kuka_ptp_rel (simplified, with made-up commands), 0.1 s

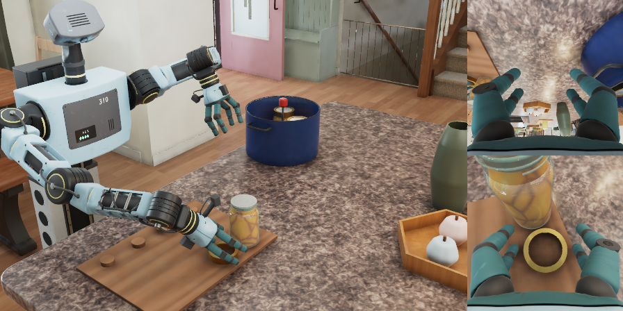R joints 66 4 -24 36 65 -77 27, 682 -47 43, 22 69 -70, 95 -30 0, 92, tips 18 -54 131, 19 54 131, -19 54 131, -19 -54 131. L joints 137 83 -109 137 -89 93 150, 398 295 183, 42 7 -91, -14 99 1, 73, tips 19 45 131, 19 -45 131, -19 -45 131, -19 44 131. Torso joints 688. Base. Camera 1426 -877 808, -59 69 -42, 76 64 -2

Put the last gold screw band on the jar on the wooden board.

R: PTP_REL {A1 0.02, A2 -0.03, A3 0.01, A4 -0.09, A5 0.00, A6 0.04, A7 -0.06}
R: GRIP(92.4)
L: GRIP(72.9)
